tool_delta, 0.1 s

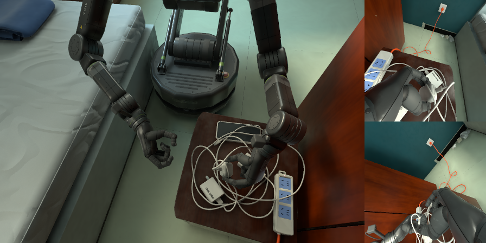R -62 577 227, 96 -4 -27, -23 41 -88, 14, tips 17 26 107, 18 68 108, 6 44 74, -10 40 66, -22 39 60. L 91 660 190, -71 68 20, -14 -41 90, 36, tips 6 -16 124, 28 -65 127, 7 -70 127, -10 -43 56, -22 -42 51. Camera 1147, -7 87 49, 100 8 0

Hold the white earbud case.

R500500500500500500501t500500500i500500500m500500500r500500500l500500500 L495494496505484508485t512455485i493522491m498526489r500500500l501500500
